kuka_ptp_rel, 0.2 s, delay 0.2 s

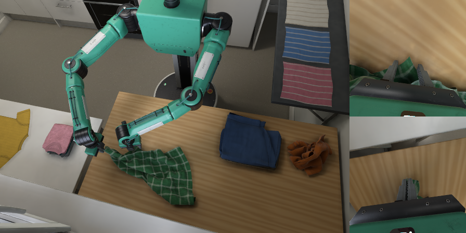R joints 85 31 -93 62 88 -83 -59, 753 -261 858, 1 0 -100, -100 -1 -1, 2. L joints 77 -7 -91 48 80 -82 77, 684 -110 794, 1 1 -100, -37 93 0, 50. Torso joints 588. Base. Camera 981 314 1984, -40 -19 -90, -24 97 -9

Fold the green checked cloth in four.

R: PTP_REL {A1 -0.03, A2 -0.09, A3 0.01, A4 -0.22, A5 0.03, A6 -0.01, A7 -0.13}
R: GRIP(0.0)
L: PTP_REL {A1 -0.13, A2 -0.13, A3 0.02, A4 -0.33, A5 -0.07, A6 0.07, A7 -0.19}
